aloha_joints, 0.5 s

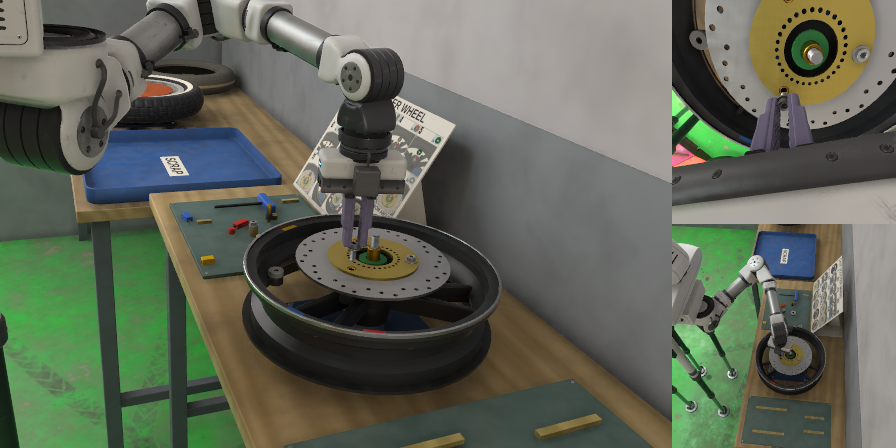R joints -54 109 87 127 73 81 -148, 613 -76 171, 0 0 -100, 97 -24 0, 10. Torso joints 647. Base. Camera 249 -801 541, 38 83 -40, 92 -38 8
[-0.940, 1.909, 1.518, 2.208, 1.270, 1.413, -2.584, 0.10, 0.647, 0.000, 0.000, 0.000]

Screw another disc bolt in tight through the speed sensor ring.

[-0.928, 1.888, 1.573, 2.220, 1.319, 1.380, -2.598, 0.00, 0.647, 0.000, 0.000, 0.000]
